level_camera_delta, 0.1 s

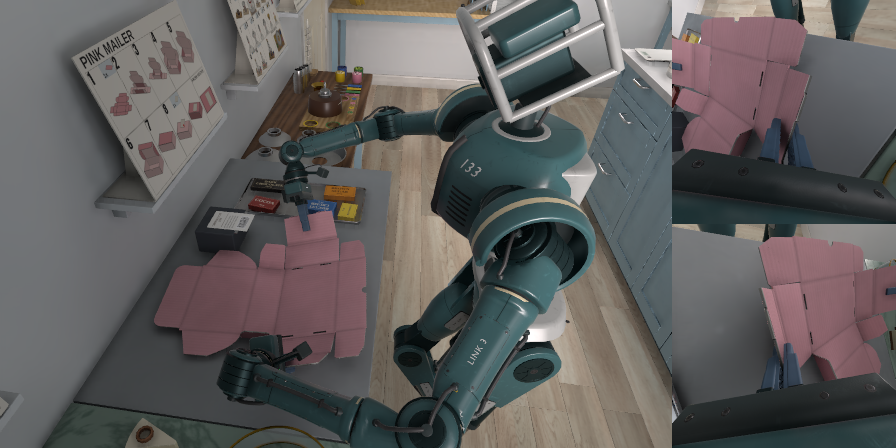R -78 795 992, 22 75 -62, -20 -59 -78, 2. L -94 795 551, 27 75 60, 15 58 -80, 11. Base. Camera 869, 0 62 78, 100 0 0

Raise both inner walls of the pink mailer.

R501489493514497507498 L502490507487503507489 B500500500
